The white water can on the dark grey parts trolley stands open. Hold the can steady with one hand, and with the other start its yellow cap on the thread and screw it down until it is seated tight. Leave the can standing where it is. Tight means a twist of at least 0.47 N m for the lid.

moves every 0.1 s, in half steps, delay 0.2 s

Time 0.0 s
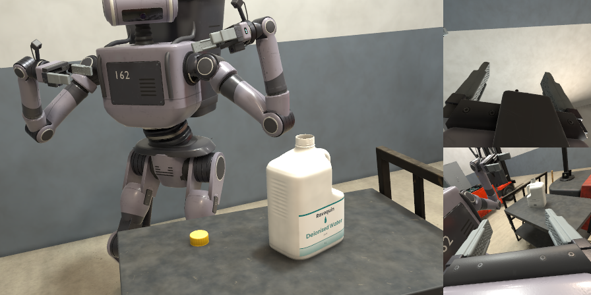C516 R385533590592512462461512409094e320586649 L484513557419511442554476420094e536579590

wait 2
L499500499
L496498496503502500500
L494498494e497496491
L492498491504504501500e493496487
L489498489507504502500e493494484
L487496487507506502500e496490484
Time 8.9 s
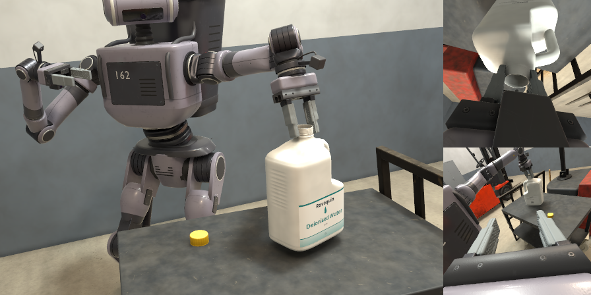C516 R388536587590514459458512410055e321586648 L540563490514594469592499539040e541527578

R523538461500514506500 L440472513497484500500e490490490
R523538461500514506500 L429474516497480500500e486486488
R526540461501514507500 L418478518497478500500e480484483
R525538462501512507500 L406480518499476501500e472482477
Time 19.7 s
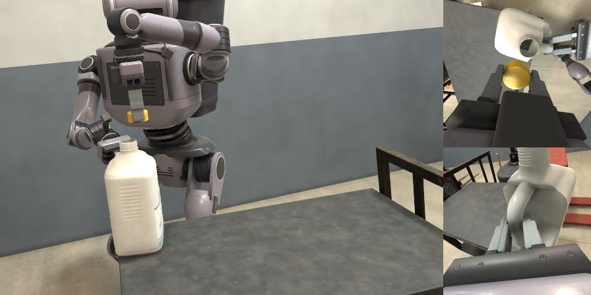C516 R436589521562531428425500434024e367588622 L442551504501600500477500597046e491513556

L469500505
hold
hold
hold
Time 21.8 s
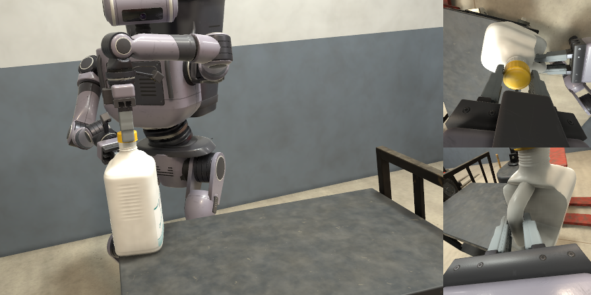C516 R436589521562531428424500435024e368588622 L436563507498600498473502596046e492519555

hold
hold
L500512500
L503506500501502496500
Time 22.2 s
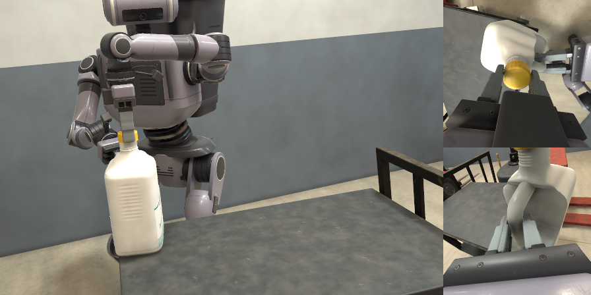C516 R436589521562531428425500434024e368588621 L437563507498600499473500596046e491519554

L503504497
hold
L499506496
L497506497
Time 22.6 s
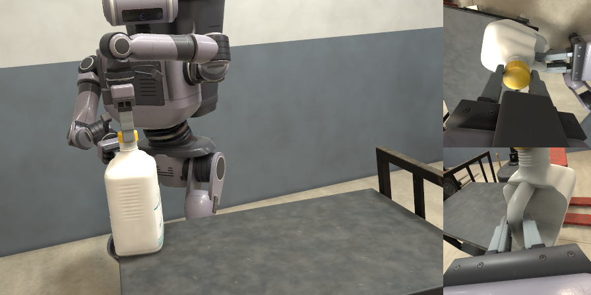C516 R436589521562531428425500434024e368588622 L437563507499600500474500597046e491519555

L496506499
L496500501
L497498506
L500498506
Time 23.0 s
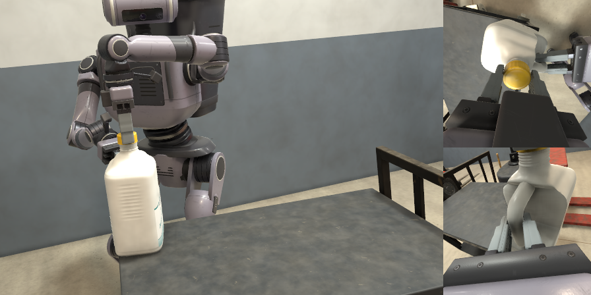C516 R436589521562531428425500434024e367588622 L436564507500600500474500597046e490519554

hold
L503498506
L504498504
L504500501
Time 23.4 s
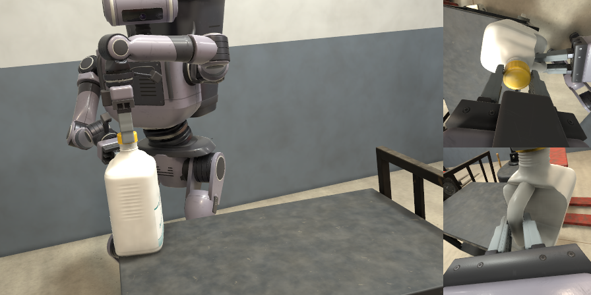C516 R436589521563531428425500434024e367588622 L436564507500600499474501596046e491519554

L503504500
L500506500
hold
L499502501
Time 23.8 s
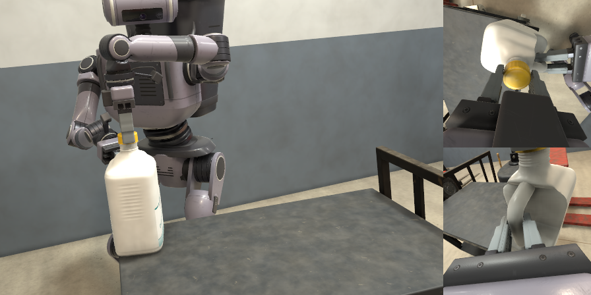C516 R436589521563531429425500434024e367588621 L436564507500600499474500597046e491519554

hold
hold
L500514500
L500524500500504500500
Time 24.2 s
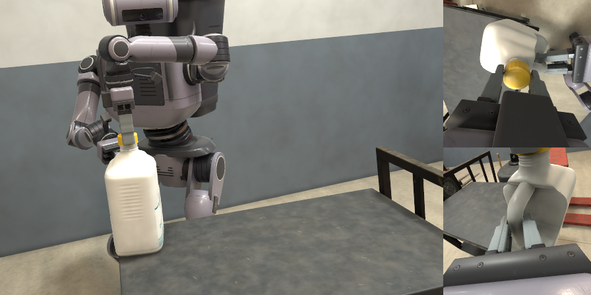C516 R436589521563531429425500434024e367588621 L436565507500600500474500597046e491519554

L501518501500522500500
L501508501501546499500
L501508501501574499500
L501508501501594499500
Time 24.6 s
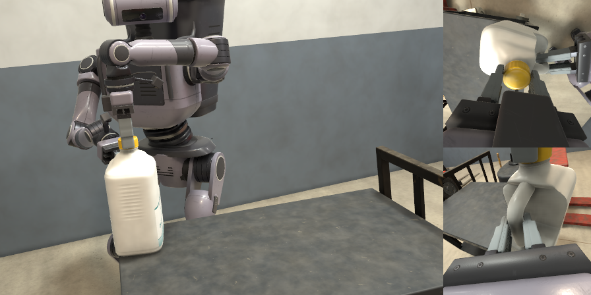C516 R436589521563531428425500434024e367588621 L436567507500600500484500599046e491520554

L500508503501600499500
L500508503501602499500
L500508503501602499500
L500508503501602499500e504500501
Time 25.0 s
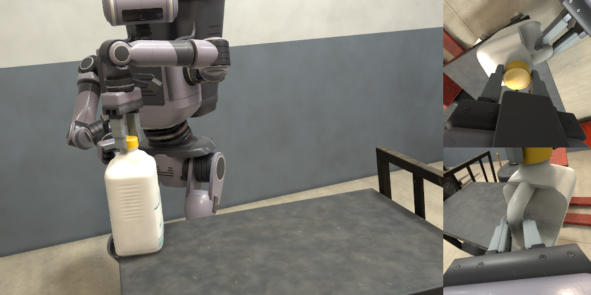C516 R436589521563531429425500434024e367588621 L436567507500600500549500587046e491522554

L500508503501602499500
L500508503501604499500
L501508501500604497500
L501508501501602496500
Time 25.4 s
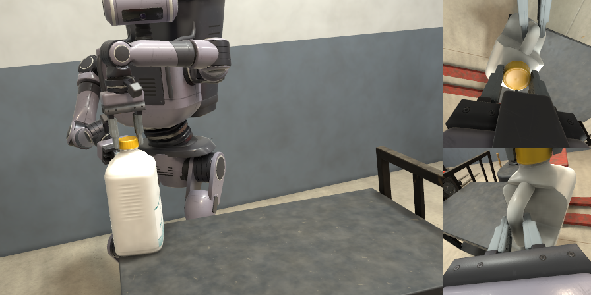C516 R436589521563531429425500434024e367588621 L436567507499600500595501530046e491522554

L501508501501602496500
L501508501501604496500
L501508501501604496500
L501508501500602497500
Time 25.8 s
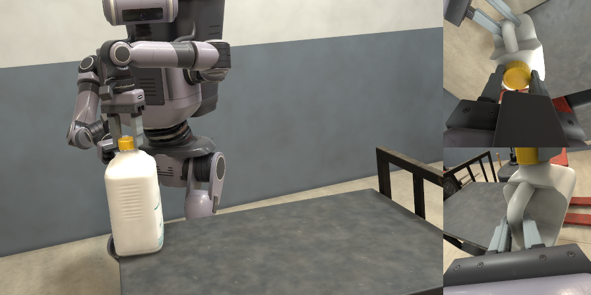C516 R436589521563531429425500434024e367588621 L436568507499600500590501457046e491523554

L501508501499602496500
L501508501500602494500
L501508501499602496500
L501508501499602496500
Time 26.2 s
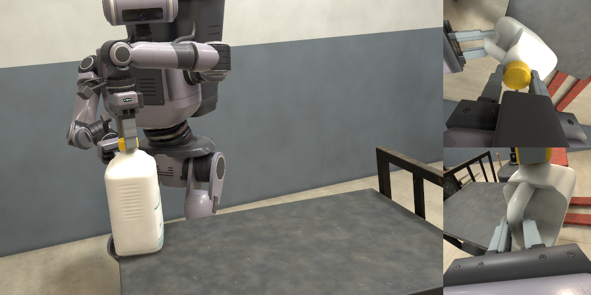C516 R436589521563531429425500434024e367588621 L436568507498600500536501407046e491524553

L501508501499602496500
L501508501500604497500
L501508501500602497500
L501508501500600497500
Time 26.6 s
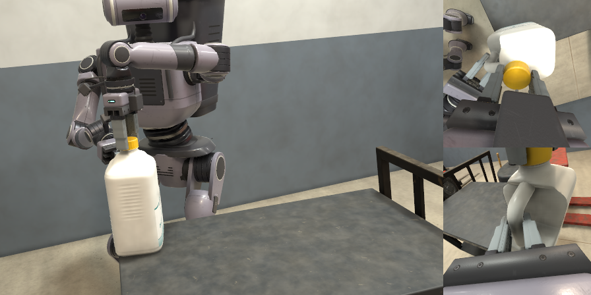C516 R436589521563531429425500434024e367588621 L436568507499600501463500407046e491525553

L501508501500588497500
L500508503499574499500
L500508503500560497500
L501508501500552497500
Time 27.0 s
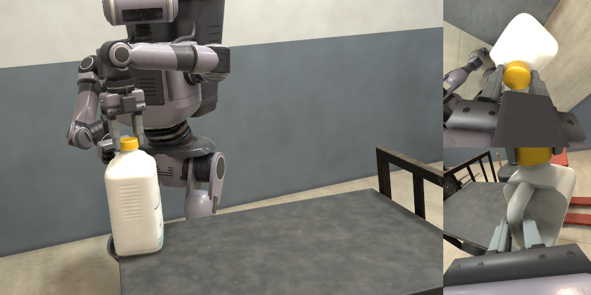C516 R436589521563531428425500434024e367588621 L436568507499600500414499450046e491526553

L501508501500542497500
L501508501500534497500
hold
L501508501500514497500
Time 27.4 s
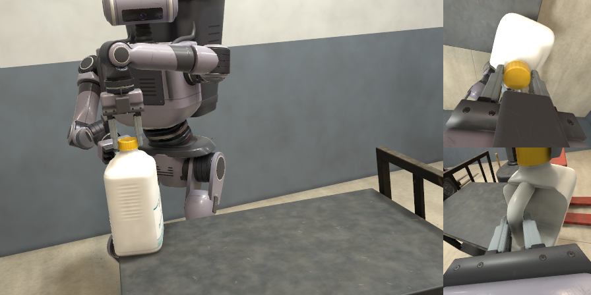C516 R437589521562531428424500435024e368588622 L436568507499600500403499477046e491526553

hold
hold
L501504501500504500500e503494500
R497500500500498500528 L500502500500500500524
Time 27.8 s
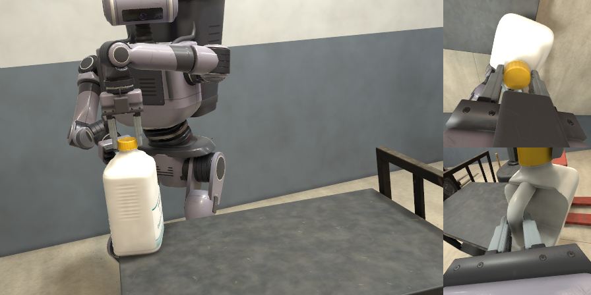C516 R437589521562531428424500435024e368588622 L436568507499600500402499481046e491526553

L500500500
hold
hold
hold
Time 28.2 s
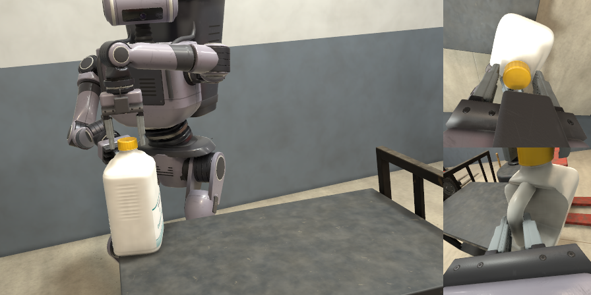C516 R437589521562531428425500434025e368588622 L436568507499600500402499480070e491525553

hold
R499500501 L500500500500494500500
R489496511 L500500500500464500500
R478490527 L500500500500432500500
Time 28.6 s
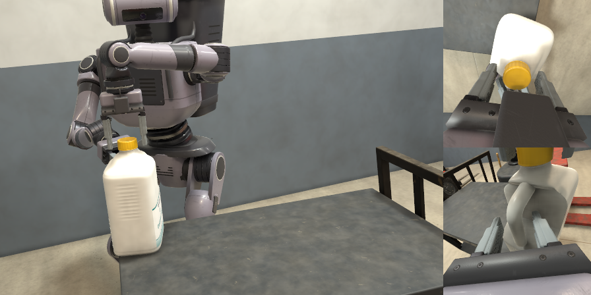C516 R436589521562531428425500434052e367588622 L436568507499600500402499480070e491525553

R467482540 L500500500499416501500
R457476550 L500500500497416500500
R450470557 L501500499493440493500
R447466563 L501500499488466484500
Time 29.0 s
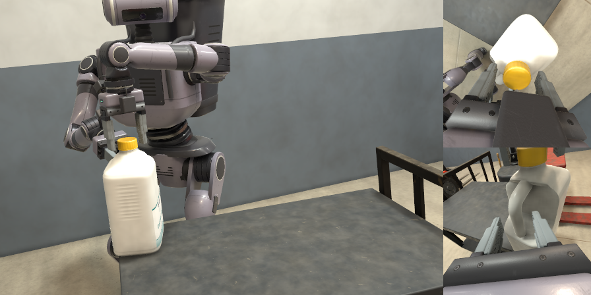C516 R431586528562531428425500434052e363591625 L436568507499600499423499436070e491525553

R444460566 L503500497485478479500
R445460564 L504500499485480479500
R457466553 L504500499485480479500
R468474539 L503500500488480479500
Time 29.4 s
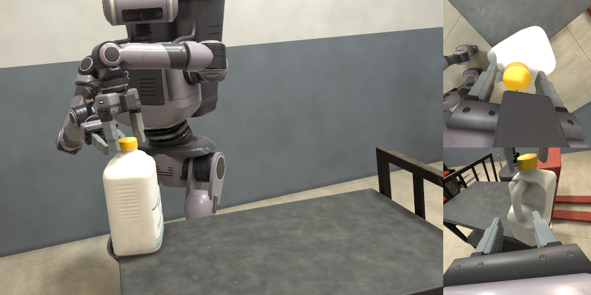C516 R419578541562531428424500435052e352595633 L436568506513599492443501418070e488523553

R483486520 L501498499488482481500
R494496506 L501498499490488487500
L501500499496494493500
L501500499
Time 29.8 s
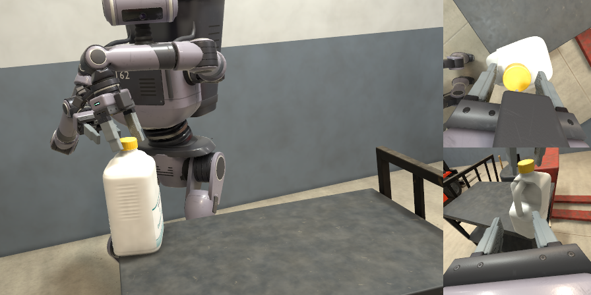C516 R413573548562531428425500434052e346596637 L437568506528595486455500411070e482522554

hold
L500500500500500500460
L500500500500500500460
L500500500500500500460
L500500500500500500460
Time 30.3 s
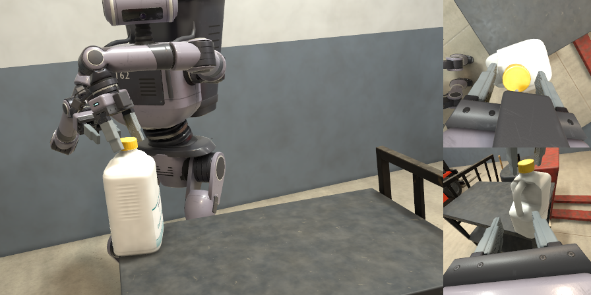C516 R413573548562531428425500434052e345596637 L437568506531594485457500410070e481521554

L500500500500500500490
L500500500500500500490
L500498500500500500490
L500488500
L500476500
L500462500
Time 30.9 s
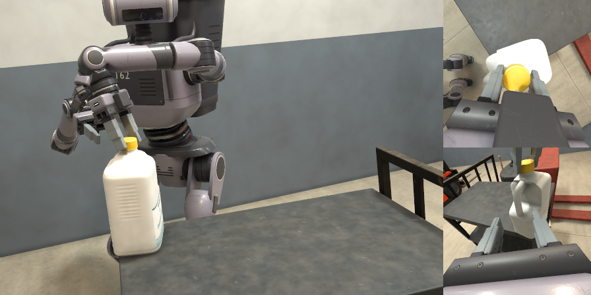C516 R413573548562531428425500434052e345596637 L437568506531594486457500410046e481521554

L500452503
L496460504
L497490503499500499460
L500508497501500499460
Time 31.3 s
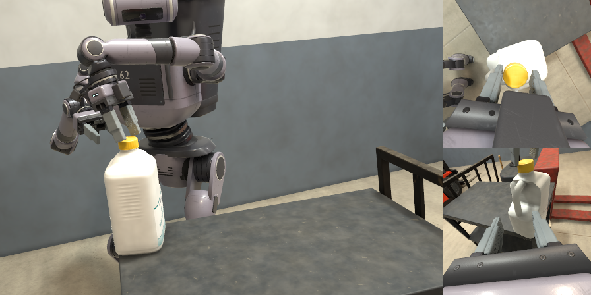C516 R413573548562531428425500434052e345596637 L437561506530594485457500410049e480519554

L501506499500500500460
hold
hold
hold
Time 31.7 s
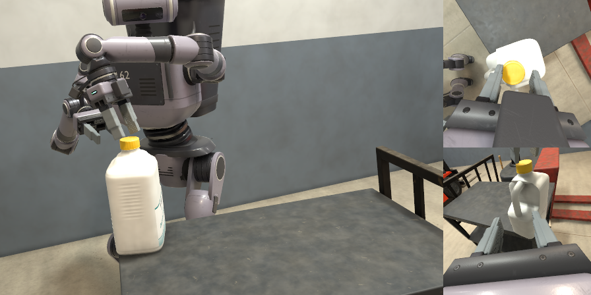C516 R413573548562531428425500434052e345596637 L437561506531594485457500410049e480518555

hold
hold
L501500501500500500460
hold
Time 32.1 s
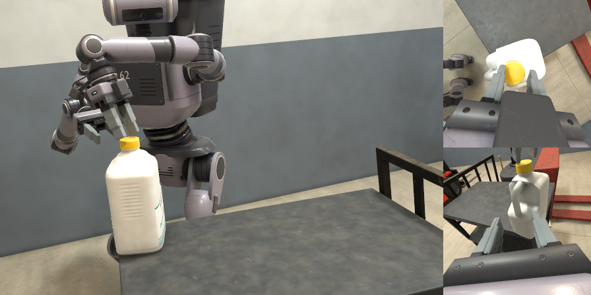C516 R413573548562531428425500434052e345596637 L437561506531594485457500410025e480519554

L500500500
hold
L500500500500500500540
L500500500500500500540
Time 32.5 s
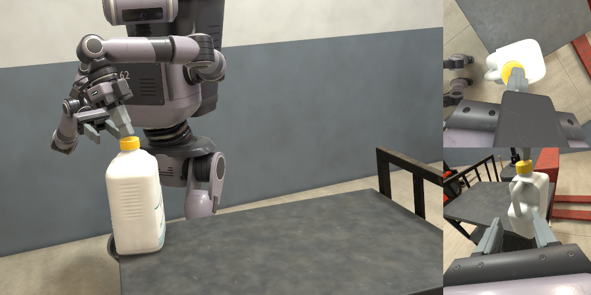C516 R413573548562531428425500434052e345596637 L437562506531594485457500410000e480519554

L500500500500500500540
L500500500500500500540
L500500500500500500540
L500500500500500500540
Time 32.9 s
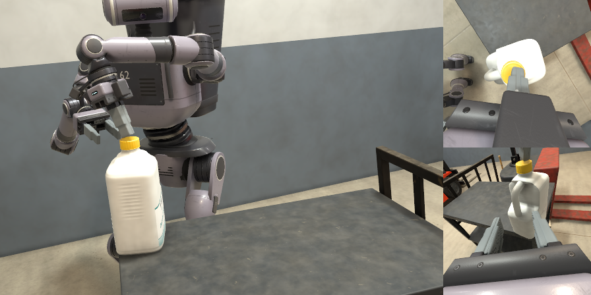C516 R413573548562531428425500434052e345596637 L437562506531594485457500410000e480519554

L500500500500500500530
hold
hold
L501508501
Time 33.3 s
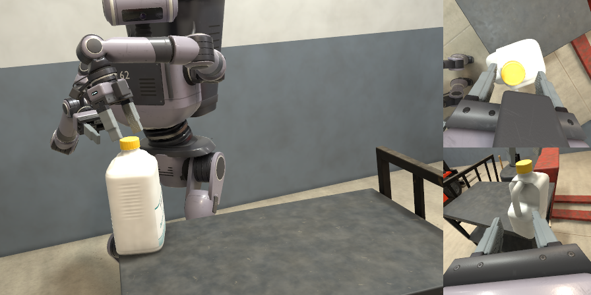C516 R413573548562531428425500434052e345596637 L437562506531594485457500410070e480519554

L504522504
L504532507
L503534506
L501526504
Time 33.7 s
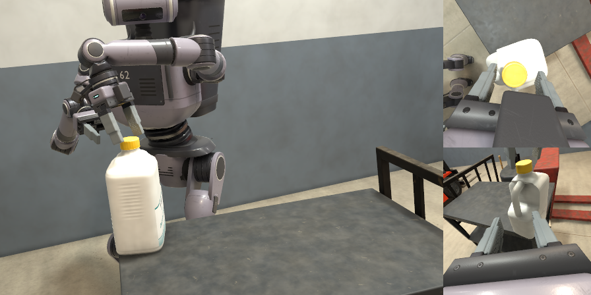C516 R413573548562531428425500434052e345596637 L438565507531594485457500410070e481519554

hold
hold
L500500500500500500460
L500500500500500500460
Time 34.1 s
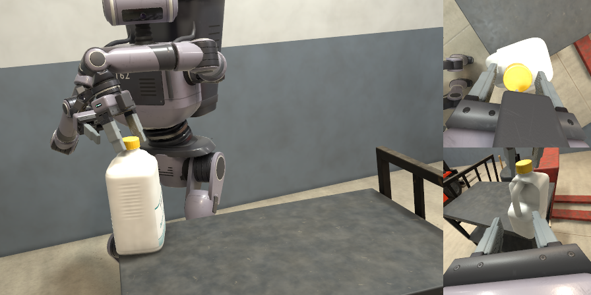C516 R413573548562531428425500434052e345596637 L438569508531594485457500410070e483522554

L500500500500500500460
hold
L500500500500500500460
L500500500500500500490
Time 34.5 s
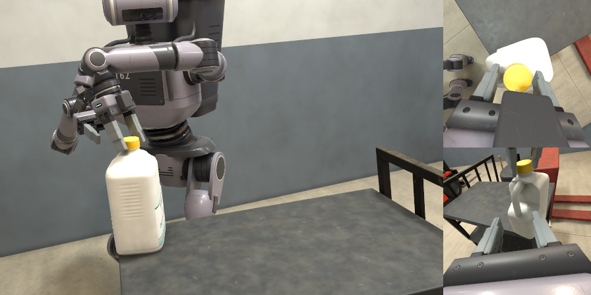C516 R413573548562531428425500434052e345596637 L438569508531594485457500410048e483522554

L501500501500500500490
L501492501500500500490
L501480501
L501466501
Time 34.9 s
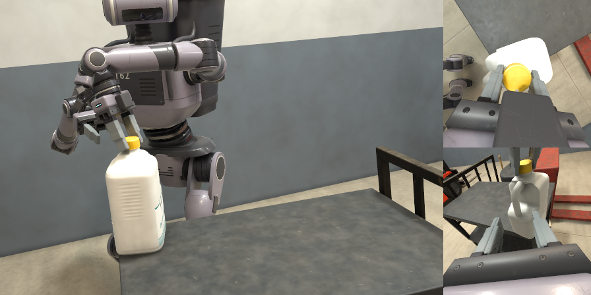C516 R413573548562531428425500434052e345596637 L438569507531594485457500410046e483522554

L499454501
L497454503
L493460504
hold
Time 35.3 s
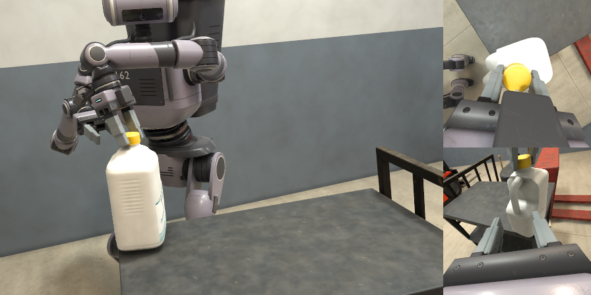C516 R413573548562531428425500434052e345596637 L438565507531594486457501410046e483520554

hold
hold
hold
hold
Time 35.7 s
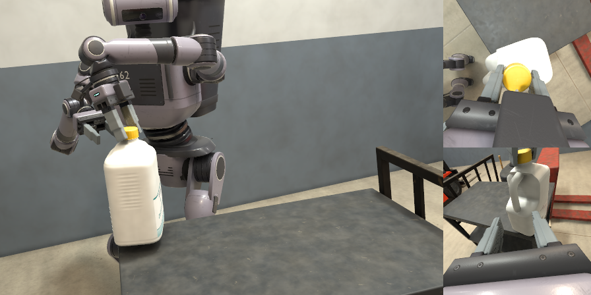C516 R413573548562531428425500434052e345596637 L438563507530594486457500410046e482519554

L500484506
hold
L499484504
hold
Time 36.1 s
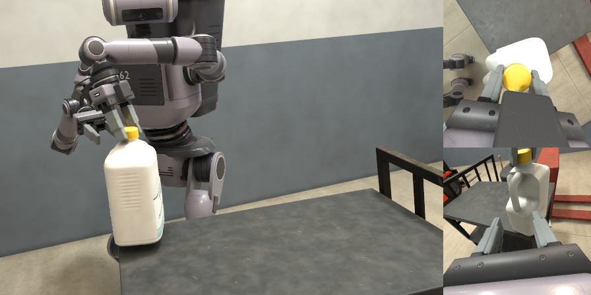C516 R413574548562531428425500434052e345596637 L438563507530594485457500410046e482519554

hold
hold
hold
L504486504499502499500
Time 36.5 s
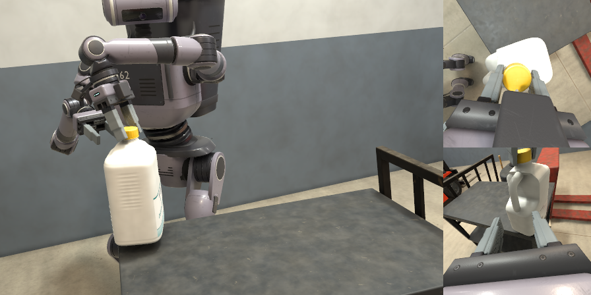C516 R413574548562531428425500434052e345596637 L438563507530594485457500410046e482519554

L510486502e513490504
L521486499499506499500e521484505
L531488498499510499500e532484505
L545488495499512499500e547490505
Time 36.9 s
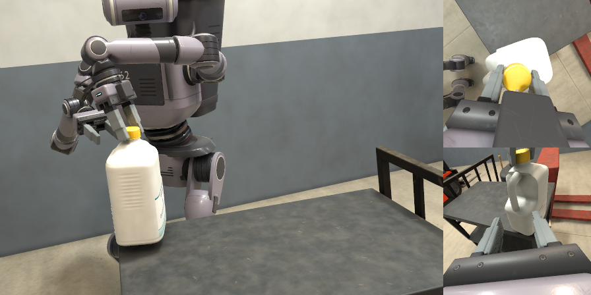C516 R413573548562531428425500434052e345596637 L440563507530594485456500410046e483518554

L557486492500514497500e556498507
L569486491500518497500e568498510
L578486489500522497500e576498515
L586486489500524500500e583500520
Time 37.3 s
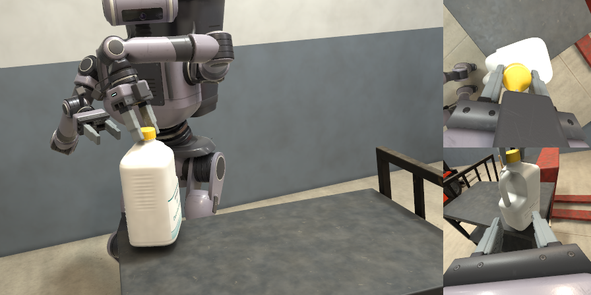C516 R413574548562531428425500434052e345596637 L450563505529594482447500415046e493518555

L591484487500526500500e582504524
L591484487500526500500e577504528
L591484487499526499500e574510531
L592484486499526499500e572514534
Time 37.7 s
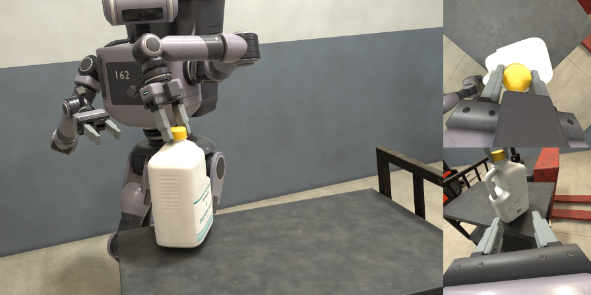C516 R413574548562531428425500434052e345596637 L470563502524594477432500427046e511519559

L592486486499526499500e565514535
L592486486500526500500e557512536
L589484486500526500500
L588482487499526499500
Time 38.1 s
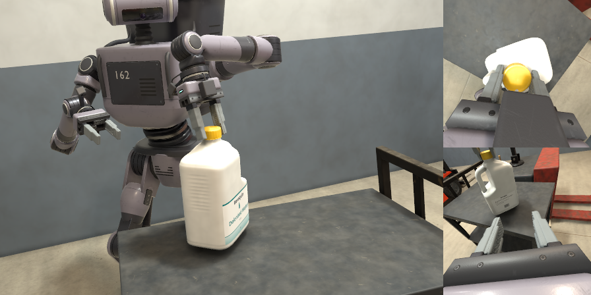C516 R413574547562531428425500434052e345596637 L491563498520594472418500442046e526522566

L591482487499526499500
L591484487499526499500
L592484486500528500500
L585484487499526499500
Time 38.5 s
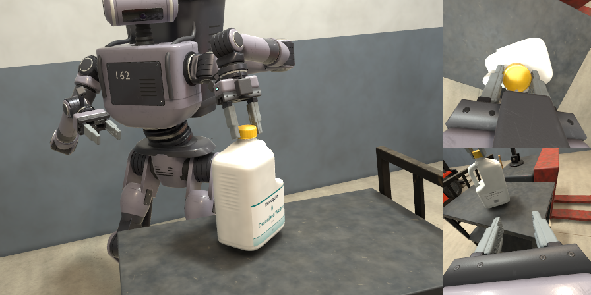C516 R413574548562531428425500434052e345596637 L511563495514594469409500459046e537526574

L578484489499524499500
L569486491499520499500
L560490492499518499500
L544494496499514499500
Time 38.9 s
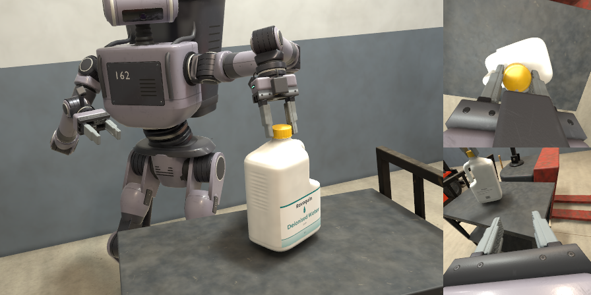C516 R413574547562531428425500434052e345596637 L530563492508594467403500477046e541529578

L534498498500510500500
L521500499500508500500
L513502502
L503500503
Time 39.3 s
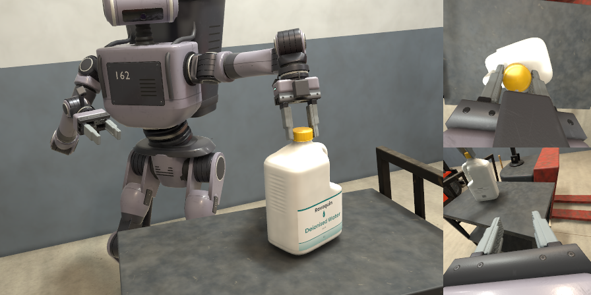C516 R413574547562531428425500434052e345596637 L540566490505594467401500486046e542530579

L499500504499500501500
L496496504
L496498504
hold
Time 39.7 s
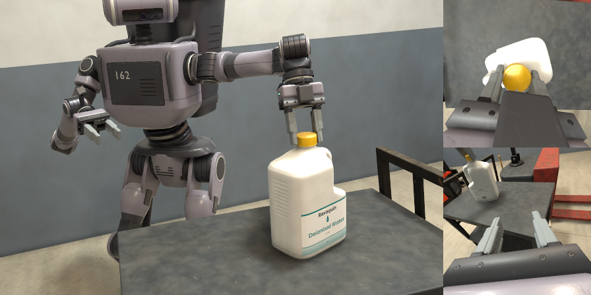C516 R413573548562531428425500434052e345596637 L542568490504594466401500487046e543531579

hold
L497508500501502501524
hold
hold
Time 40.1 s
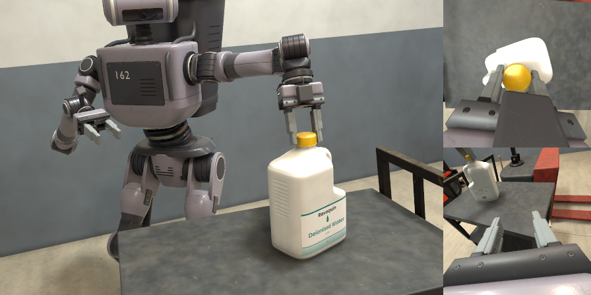C516 R413573548562531428425500434052e345596637 L541568490504594466401500487046e543531580

hold
hold
hold
L503496506
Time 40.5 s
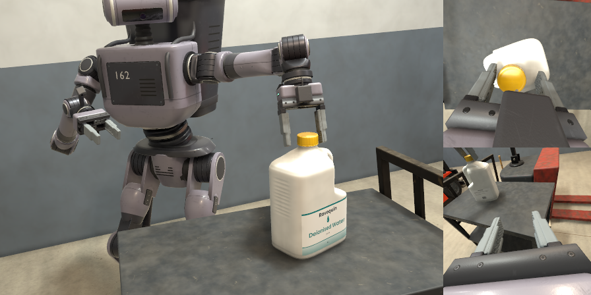C516 R413574548562531428425500434052e345596637 L541569489504594466401500488070e543531579

L503482506
L498462507
L493444510
L476444518
